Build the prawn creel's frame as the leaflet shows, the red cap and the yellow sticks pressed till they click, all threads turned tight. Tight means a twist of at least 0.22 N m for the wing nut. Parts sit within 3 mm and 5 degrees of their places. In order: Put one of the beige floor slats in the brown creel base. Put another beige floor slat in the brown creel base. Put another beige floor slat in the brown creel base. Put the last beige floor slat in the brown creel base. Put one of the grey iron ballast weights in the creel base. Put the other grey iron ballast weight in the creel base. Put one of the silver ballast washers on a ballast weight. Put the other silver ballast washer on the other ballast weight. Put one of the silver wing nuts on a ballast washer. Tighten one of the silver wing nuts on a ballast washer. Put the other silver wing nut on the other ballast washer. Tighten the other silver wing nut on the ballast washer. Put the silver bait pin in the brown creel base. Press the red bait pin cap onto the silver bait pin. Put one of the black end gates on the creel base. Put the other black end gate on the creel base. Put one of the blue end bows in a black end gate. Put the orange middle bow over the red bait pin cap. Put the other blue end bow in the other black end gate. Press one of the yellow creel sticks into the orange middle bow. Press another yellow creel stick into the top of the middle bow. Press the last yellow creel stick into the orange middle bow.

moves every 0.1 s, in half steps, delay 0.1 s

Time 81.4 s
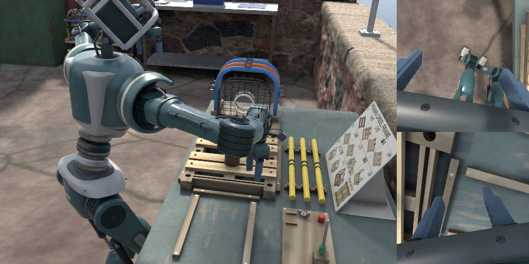C525 R554679541500600500531500405054e525609473 L450618699500600500579500439110e382594693

R530516399
R531514400500500500496
R531516398
R531516398498500501497e453510472
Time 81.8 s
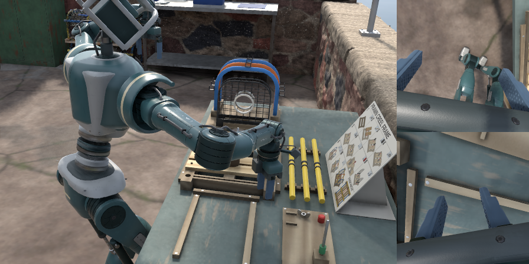C525 R560682519499600500531500405047e513610463 L450618699500600500579500439110e382594693

R531516398e455514475
R531514400499500498496
R530516399
R530516399499500498497
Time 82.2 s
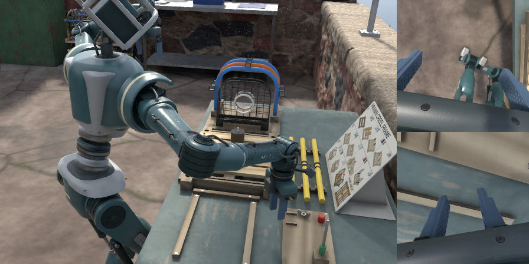C525 R567686497500600500531500405040e505612459 L450618699500600500579500439110e382594693

R530516399
R529514402
R526512413e497506500
R521514429500500500497
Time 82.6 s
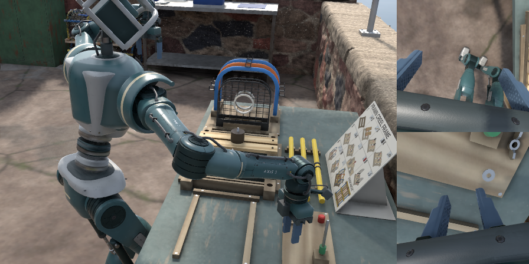C525 R573689476500600499531500405037e503613458 L450618699500600500579500439110e381594693

R517522452
R509528471
R504526486
R502520496
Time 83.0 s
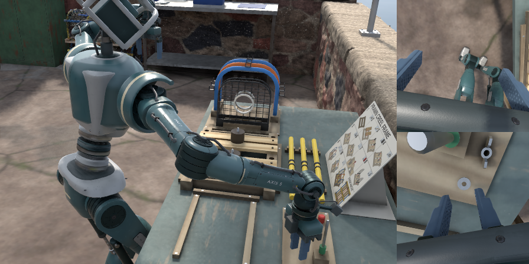C525 R575694468499600500531500405034e505613459 L450618699500600500579500439110e381594693

R501512502
hold
hold
hold
R500510500
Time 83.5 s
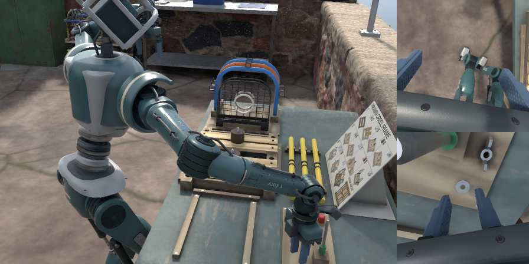C525 R575695468500600499531500405034e506613459 L450618699500600500579500439110e381594693

R497522500
R498528501
R500528500
R501528502
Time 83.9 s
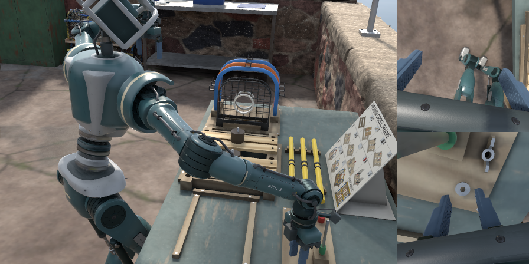C525 R575700468500600499531500405034e508612460 L450618699500600500579500439110e381594693

R500526500
R500522500
R502516499
R500510500500502500500
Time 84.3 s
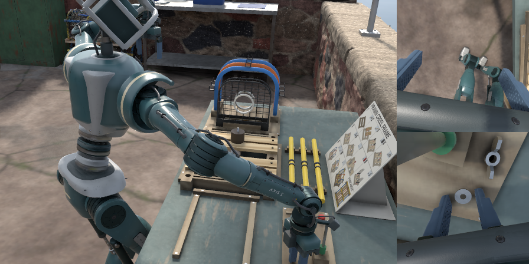C525 R575705468500600499531500405034e511612462 L450618699500600500579500439110e381594693

hold
R500504500500500500500
R500504500500500500466
hold
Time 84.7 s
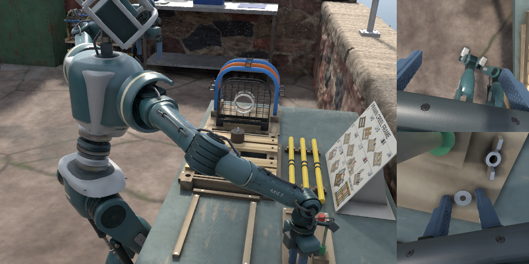C525 R575705468500600499531499405033e511612462 L450618699500600500579500439110e381594693

hold
hold
hold
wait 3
R500492500
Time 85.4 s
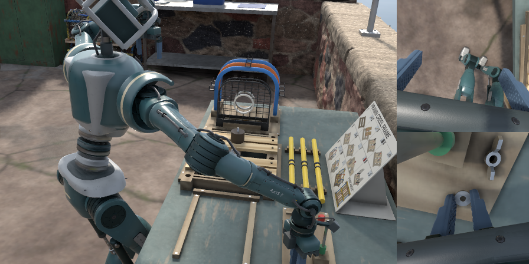C525 R575705468500600499531499405021e511612462 L450618699500600500579500439110e381594693

R500476503
R498448513
R494428524
R490434550
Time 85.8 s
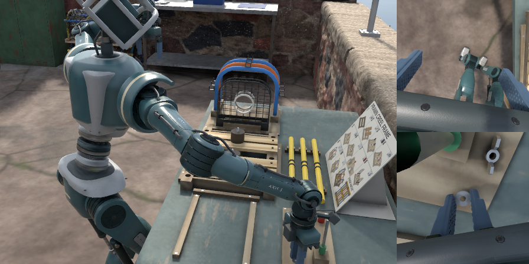C525 R574696471500600499531499405021e506612459 L450618699500600500579500439110e381594693

R487452577
R485470597
R484482605e519504510
R483490606
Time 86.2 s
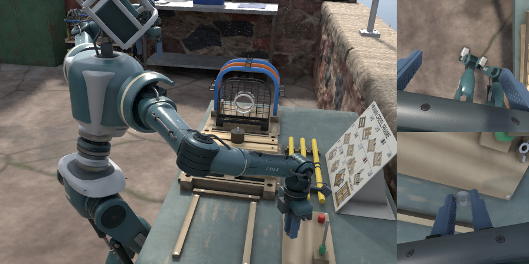C525 R571688490500600499531499405021e506611459 L450618699500600500579500439110e381594693

R483490606
R483490606
R483490606
R481490608
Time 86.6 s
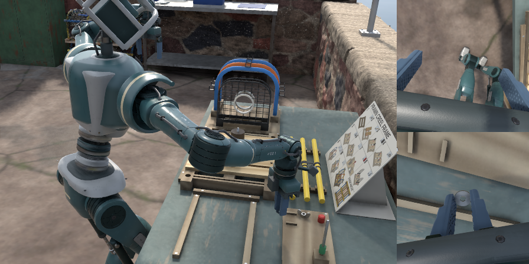C525 R568686513500600499531499405021e515610464 L450618699500600500579500439110e382594693

R481490608
R483490606
R483490606
R483490606500498500500
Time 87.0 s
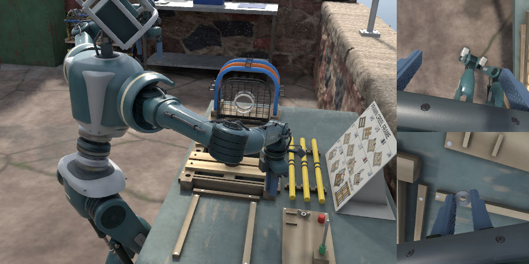C525 R564684536500600499531499405021e527609474 L450618699500600500579500439110e382594693

R484490605e558486569 Le500500500
R484490608
R486490607
R483490606
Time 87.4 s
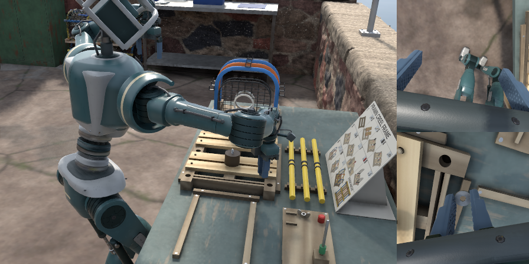C525 R560682559500600499531499405021e539607491 L450618699500600500579500439110e382594693

R483490606
R481490605e535492594
R483490606e528488592
R484488605e522490600
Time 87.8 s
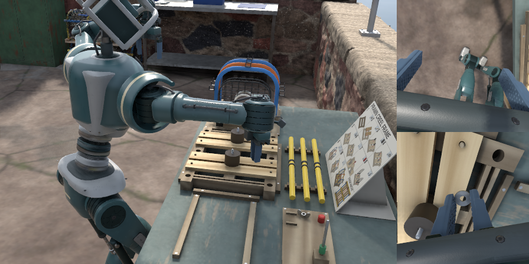C525 R557680582500600499531499405021e547605511 L451618699500600500579500439110e382594693

R483490606e515496598
R483490606e507498599
R483490606e500498599
R483488606e493498600
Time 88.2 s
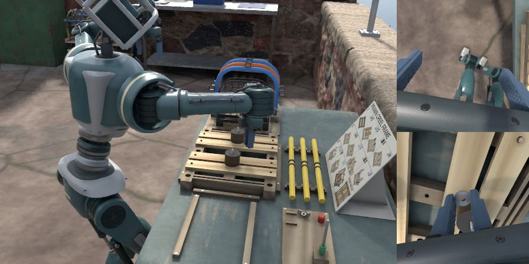C525 R553678605500600499531499405021e549604533 L451618699500600500579500439110e382594693

R484490605
R484490605
R483490604
R484492592
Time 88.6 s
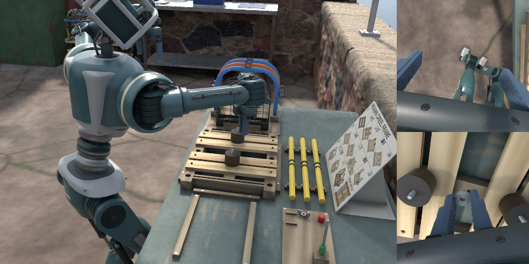C525 R549676628500600499531499405021e545606555 L451618699500600500579500439110e382594693

R487492577
R491496557
R494502542
R498510523
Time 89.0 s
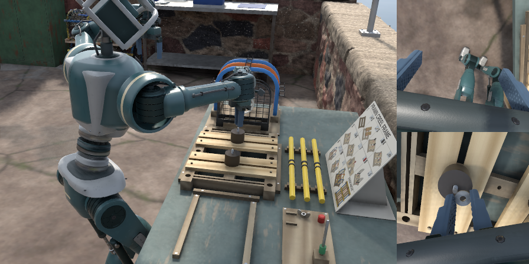C525 R547675641500600499531499405021e538607568 L450618699500600500579500439110e382594693

R499514508
Re501500502
R502504499501500502500
hold
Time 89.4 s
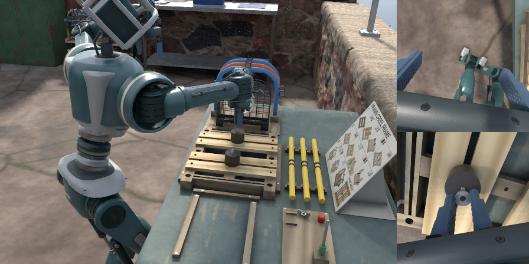C525 R547677642500600499531500405021e538608569 L450618699500600500579500439110e381594693

hold
R500506500
R501510502
R501512502
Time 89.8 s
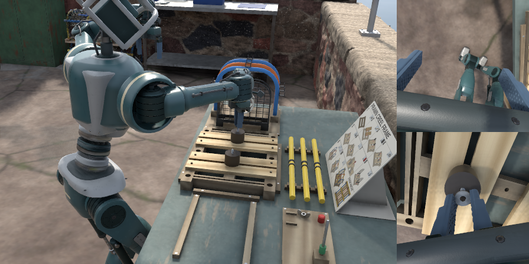C525 R547678643500600500531500405021e538609569 L450618699500600500579500439110e381594693

R502512499
R502514499
R500516500
R500518500
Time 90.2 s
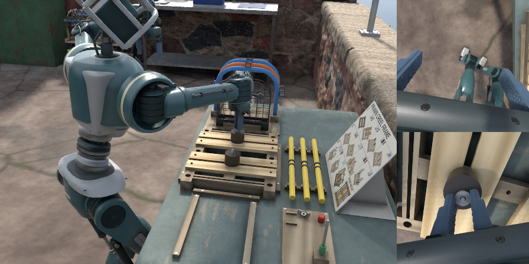C525 R547681642500600500531500405021e538611569 L450618699500600500579500439110e381594693

R500516500
hold
hold
R500500500
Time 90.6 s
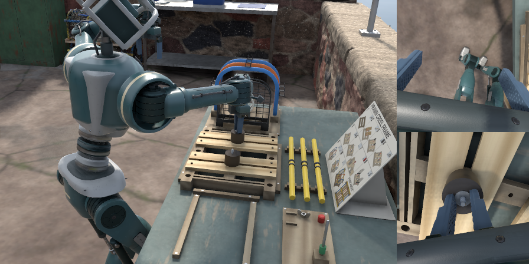C525 R547683642500600500531500405021e537612570 L450618699500600500579500439110e381594693

hold
R500500500500500500511
hold
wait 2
R500498500
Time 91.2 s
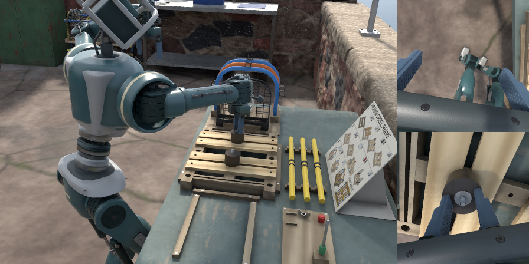C525 R547683642500600500531500405032e537612570 L450618699500600500579500439110e381594693

R500488500
R500474500
R500460494e506472492
R504452486
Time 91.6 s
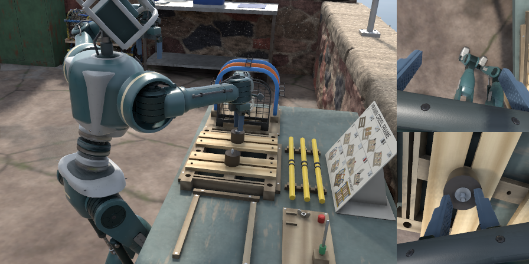C525 R547678642500600500531500405032e538609569 L451618699500600500579500439110e381594693

R513466463500498500500
R519488439500496500500
R528502419500494500500
R532508405500494500500e533490409
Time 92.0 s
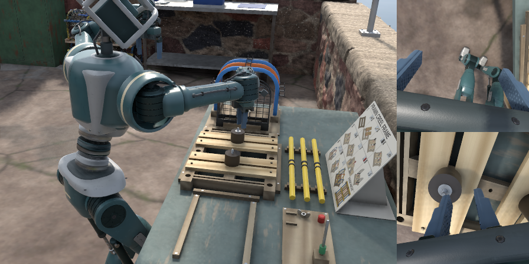C525 R551674630500600500534500406032e544605556 L451618699500600500579500439110e381594693

R532510399500494500500
R532510399498494501500
R532510402498492501500
R532512399498494501500
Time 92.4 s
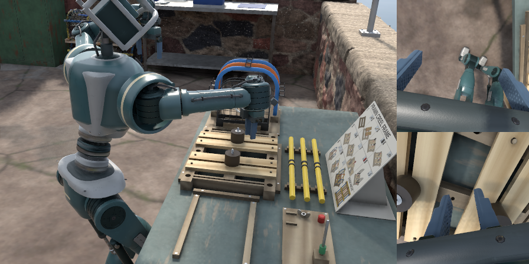C525 R558676609500600500539500408032e549605536 L451618699500600500579500439110e382594693

R534512401499494498500e502500409
R532512402499494498500e496498412
R532510402500494500500e491500416
R532512399498494501500e486504415
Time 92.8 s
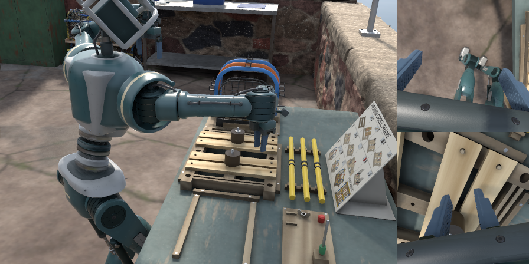C525 R565678587500600500543500410032e548605516 L450618699500600500579500439110e381594693

R532512399498494501500e481506419
R534512401500494500500e478506424
R534510401500494500500e474504425
R532510399500494500500
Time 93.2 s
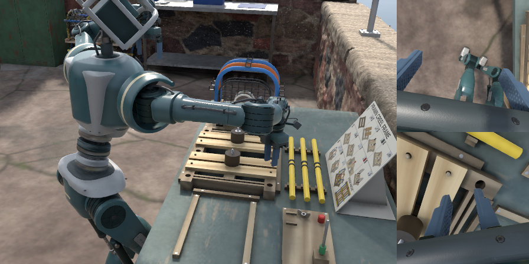C525 R572681566500600500547500412032e543606499 L450618699500600500579500439110e381594693

R532510399499494498500
R532510402499494498500
R532510402498494501500
R532512399498494501500
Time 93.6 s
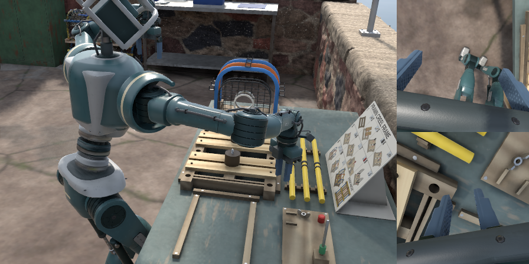C525 R579683544500600500551500414032e536608486 L450618699500600500579500439110e381594693

R532512399500494500500
R534510401500494500500
R532510402499494498500
R532510402499492498500
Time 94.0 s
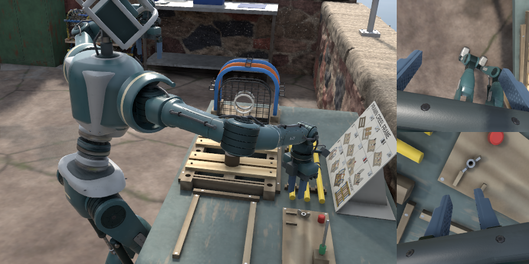C525 R586685522500600500555500416032e530609477 L450618699500600500579500439110e381594693

R534510401500492500500
R534510401500494500500
R531512403499494498500
R529510407499494498500
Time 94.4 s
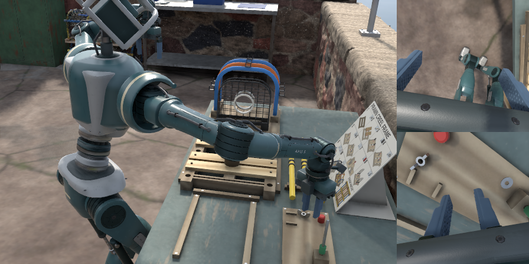C525 R593687501500600500559500419032e527610474 L450618699500600500579500439110e381594693

R528510419
R524512432500496500500
R515522456
R506530476
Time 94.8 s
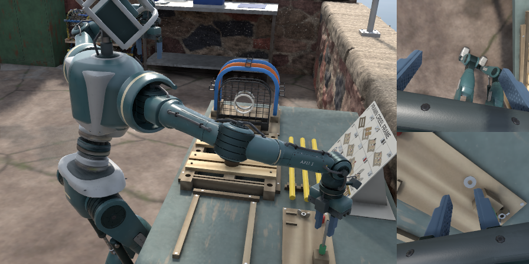C525 R598690486499600500561500421032e528611475 L450618699500600500579500439110e381594693

R504530492
R502522499
hold
R500502500
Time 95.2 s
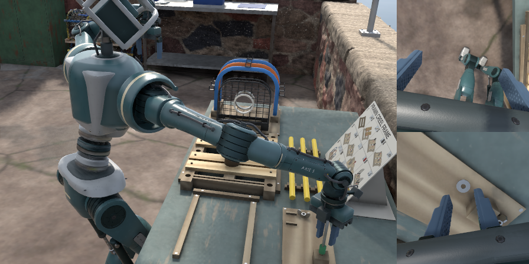C525 R598695485500600500561500421032e529612477 L451618699500600500579500439110e381594693

R500500500
hold
R500502500
R499512498500498500500
R500524497
R502530499
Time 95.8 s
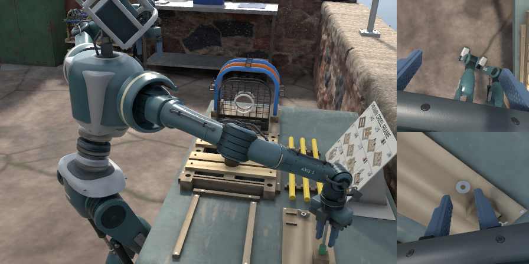C525 R598698485500600499562500422032e530612478 L450618699500600500579500439110e381594693

R501530502
R500528500
R498526501
R500522500
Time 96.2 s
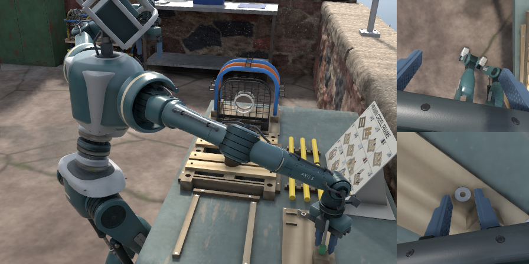C525 R598704485500600499562500422032e532614480 L450618699500600500579500439110e381594693

R500518500
R500510500
R500506500
hold
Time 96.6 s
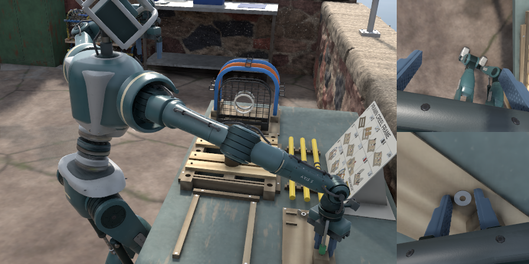C525 R598706485500600499562500422032e532615481 L450618699500600500579500439110e381594693

R500506500500498500468
hold
R500506500500500500500
hold
hold
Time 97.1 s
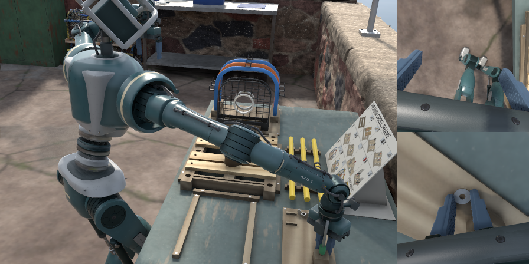C525 R598706485500600499562500422021e532615481 L450618699500600500579500439110e381594693

hold
R500494500
R500478500
R495450507
R488430520
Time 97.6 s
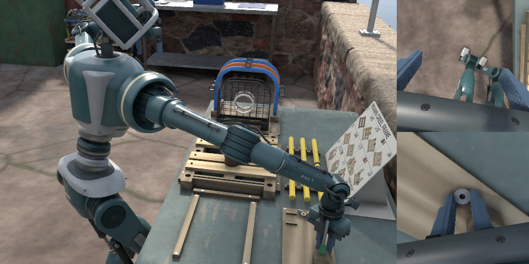C525 R598703485500600499562500422021e530613478 L451618699500600500579500439110e382594693

R475432542
R463444565
R454464581
R450480590
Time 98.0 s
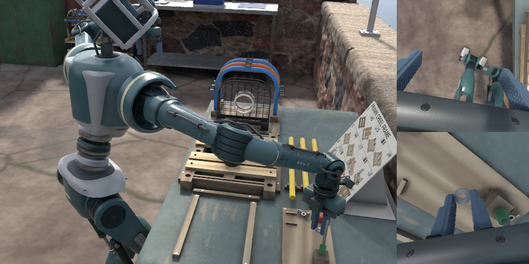C525 R592689496500600499562499422021e524610472 L450618699500600500579500439110e382594693

R449486591
R449486591
R449486591
R449488591
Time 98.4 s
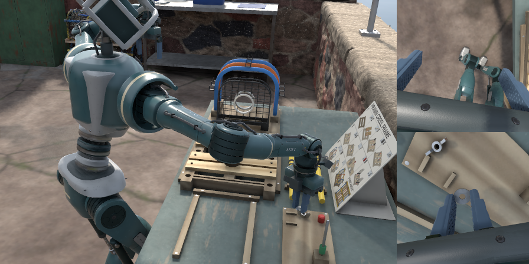C525 R581686516500600499562499422021e524610472 L450618699500600500579500439110e382594693

R450488592
R450486592
R450486592e529498528
R449486591e533496535
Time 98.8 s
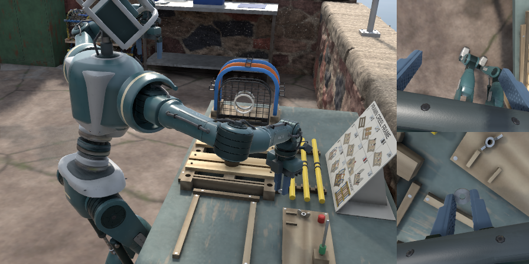C525 R570683536500600499562500422021e529610477 L450618699500600500579500439110e381594693

R450486590e536498543
R449486591e537498547
R449486591e538496554
R449486591
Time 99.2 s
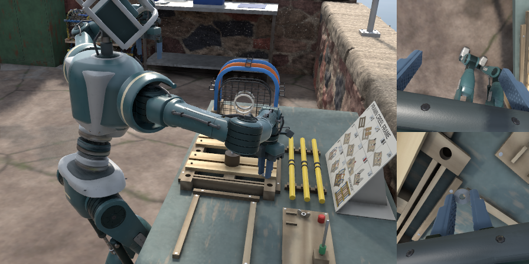C525 R559680555500600499562499422021e537609487 L450618699500600500579500439110e382594693

R450486592
R449488591
R450486590
R453486587
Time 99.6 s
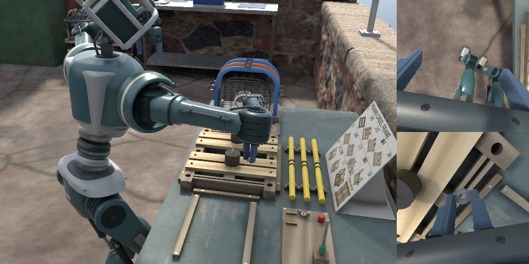C525 R548677575500600499562499422021e545609503 L451618699500600500579500439110e382594693

R458488577e522492576
R463490565
R473494549
R482500534
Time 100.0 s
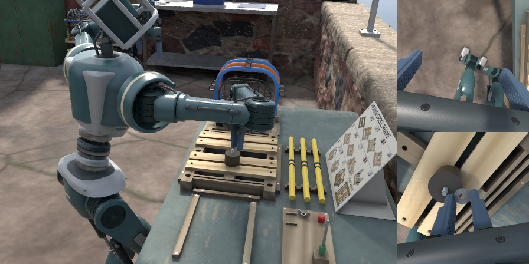C525 R540674590500600499562500422021e548608518 L450618699500600500579500439110e382594693

R490508516
R497514505
hold
R500504500
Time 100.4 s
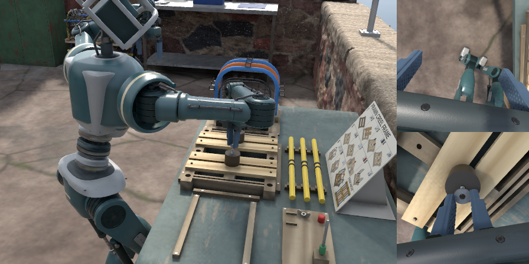C525 R538676594500600500562500422021e549609520 L450618699500600500579500439110e382594693

hold
hold
R499506498
R497510497
R497512497
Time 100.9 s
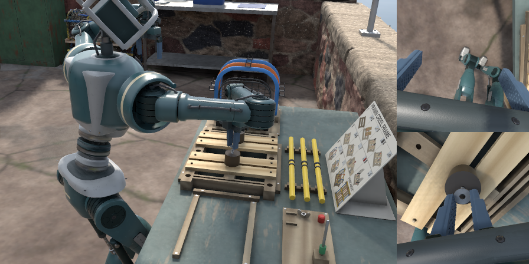C525 R538677593500600500562500422021e549610520 L450618699500600500579500439110e381594693

R500512500
R500516500
R500518500
R502516499
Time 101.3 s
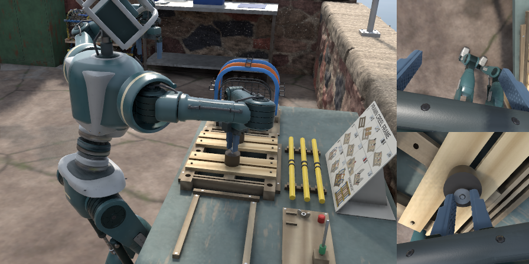C525 R537680593500600500562500422021e549611520 L450618699500600500579500439110e381594693

R502514499
R500508500
hold
R500500500
